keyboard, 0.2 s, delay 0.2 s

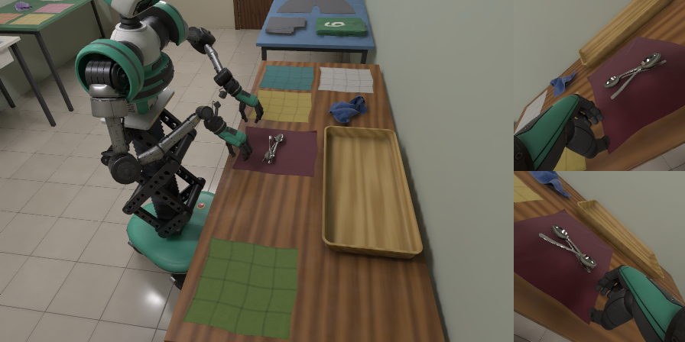R -96 842 1059, 4 100 0, 99 -4 -15, 32, tips 15 23 124, 21 70 126, 4 70 126, -13 71 122, -27 72 109. L -54 842 1303, 4 100 0, -99 4 16, 30, tips 15 -25 124, 21 -69 126, 4 -70 126, -12 -71 122, -28 -73 109. Base. Camera 1680, -2 66 75, 100 3 0

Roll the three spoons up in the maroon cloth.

R> f7 w1 x1 L> f7 z2
